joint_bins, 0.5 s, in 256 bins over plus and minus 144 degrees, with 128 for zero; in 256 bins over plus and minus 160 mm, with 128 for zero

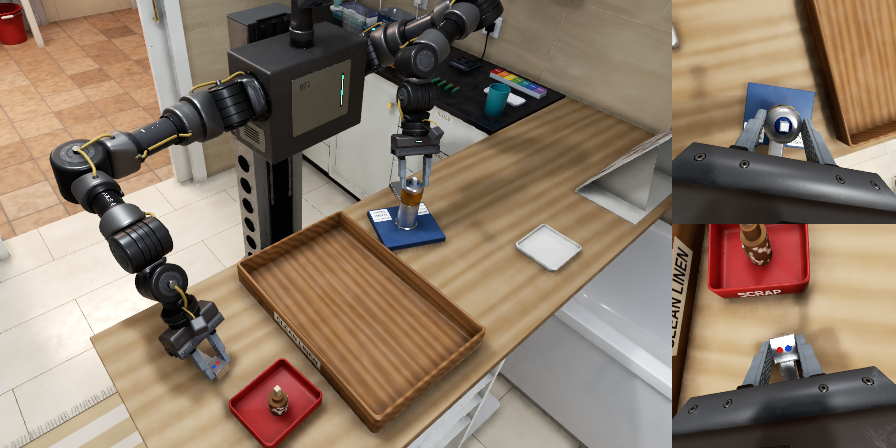R joints 122 86 -128 93 -54 4 -94, 493 -617 874, 49 11 -87, 21 -98 0, 33. L joints 127 7 -108 118 -56 4 -10, 476 -1 1010, 33 -21 -92, -54 -84 0, 49. Torso joints 653. Base. Camera 1000 -841 1728, -51 54 -67, 70 71 5

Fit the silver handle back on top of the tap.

128 128 128 128 128 128 128 0 128 128 128 128 128 127 128 158 128 128 128 128
